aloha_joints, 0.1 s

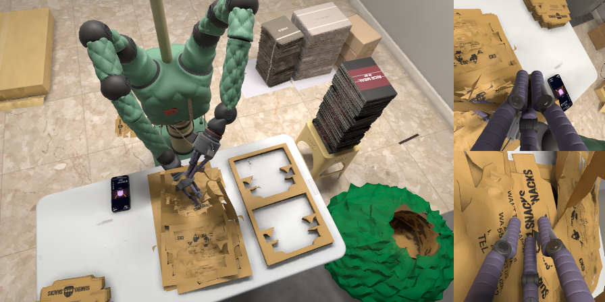R joints 3 29 78 53 155 34 -102, 629 -24 763, 77 39 -51, 46 23 86, 23. L joints -10 32 4 105 83 21 116, 630 -50 1058, 48 -68 -55, -10 -67 73, 5. Torso joints 212. Camera 1064 -86 1989, -45 18 -87, 30 95 4
[-0.180, 0.554, 0.071, 1.831, 1.446, 0.362, 2.028, 0.05, 0.053, 0.508, 1.360, 0.929, 2.708, 0.589, -1.788, 0.23, 0.212]

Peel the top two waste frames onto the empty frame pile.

[-0.177, 0.553, 0.046, 1.832, 1.378, 0.367, 2.098, 0.00, 0.053, 0.517, 1.359, 0.923, 2.713, 0.582, -1.792, 0.23, 0.212]
